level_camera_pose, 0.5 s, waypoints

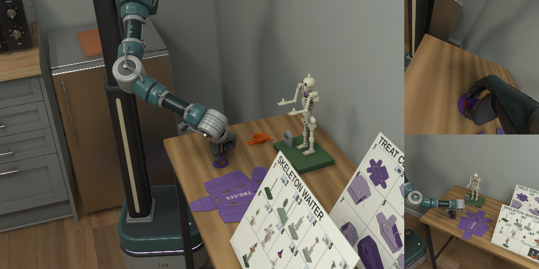R -28 1063 1607, 0 100 0, 25 0 97, 20, tips 15 26 124, 24 61 126, 6 62 125, -10 40 59, -21 40 53. Base. Camera 1903, -4 51 86, 100 8 0
R493766652500600500525500597020t500500500i500500500m500500500r500500500l500500500 B500500500

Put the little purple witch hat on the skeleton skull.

R503747652500600499525501597006t501515496i498492498m500493498r500501498l500501499 B499500500
